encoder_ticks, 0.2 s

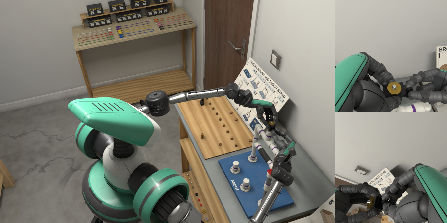R joints 25 44 -2 99 89 -39 64, 606 -257 345, 36 93 3, 92 -34 -19, 0, tips 15 40 123, 23 54 125, 7 56 125, -10 41 62, -21 40 56. L joints 97 -4 -75 45 91 -45 37, 622 -220 359, -14 -63 -76, -94 34 -11, 15, tips 13 -32 124, 18 -61 125, 4 -62 126, -12 -55 121, -28 -57 109. Torso joints 285. Base. Camera -278 -688 1298, 45 60 -66, 76 -65 -7
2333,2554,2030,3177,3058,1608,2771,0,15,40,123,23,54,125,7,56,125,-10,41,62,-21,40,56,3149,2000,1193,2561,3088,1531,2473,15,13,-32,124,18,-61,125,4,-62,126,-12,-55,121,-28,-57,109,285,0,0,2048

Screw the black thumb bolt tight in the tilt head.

2417,2614,1967,3156,3049,1460,3123,0,17,54,118,21,45,122,6,49,122,-10,41,59,-21,40,54,3146,1996,1193,2554,3089,1533,2468,1,17,-66,109,20,-38,115,5,-48,120,-12,-56,122,-28,-57,109,285,0,0,2048
